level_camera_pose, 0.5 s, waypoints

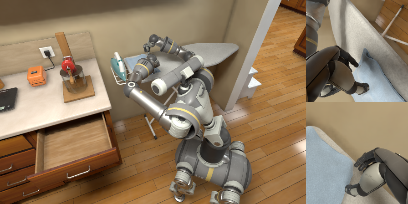R -54 813 1409, -3 100 7, -42 -8 90, 44, tips 13 12 105, 18 69 105, 3 69 105, -10 67 102, -24 69 92. L -8 822 1196, -44 77 46, -81 -12 -57, 27, tips 13 -12 105, 12 -66 105, 6 -37 62, -9 -34 55, -18 -33 50. Camera 1768, 0 71 71, 100 0 0
R487703602497600507458492590044t500500500i500500500m500500500r500500500l500500500 L498706549456577546419488443027t500500500i500500500m500500500r500500500l500500500

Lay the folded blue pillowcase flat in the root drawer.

R494705582498600505454494589041t499500500i500498500m500498500l500499500 L485706548470593520455505411027t500500499i500499500l501500499
